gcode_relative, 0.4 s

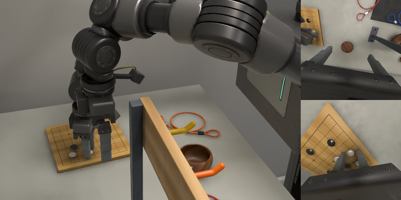R 593 -120 27, 0 0 -100, 35 94 0, 34. L 580 120 235, 0 0 -100, 0 100 0, 110. Base. Camera 662 868 784, -21 -83 -52, -97 24 1

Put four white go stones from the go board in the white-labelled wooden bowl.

T1 G91 G1 X0.1 Y0.4 Z-1.8 A0.0 B0.0 C0.0 S15.6
